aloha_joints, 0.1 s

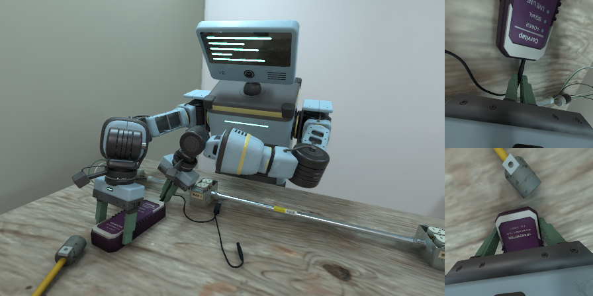R joints 107 20 -71 63 -115 92 46, 675 -164 24, 20 -2 -98, -11 -99 0, 78. L joints 106 2 -79 84 -99 74 74, 481 -149 28, 3 -43 -90, -11 -90 42, 8. Torso joints 401. Base. Camera 1044 216 379, -91 -31 -27, -34 94 7
[1.856, 0.034, -1.386, 1.462, -1.729, 1.284, 1.289, 0.07, 1.865, 0.342, -1.234, 1.107, -2.000, 1.598, 0.806, 0.71, 0.401, 0.000, 0.000, 0.000]

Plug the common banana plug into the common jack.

[1.858, 0.032, -1.385, 1.443, -1.734, 1.278, 1.275, 0.00, 1.866, 0.339, -1.234, 1.103, -1.997, 1.604, 0.810, 0.62, 0.401, 0.000, 0.000, 0.000]
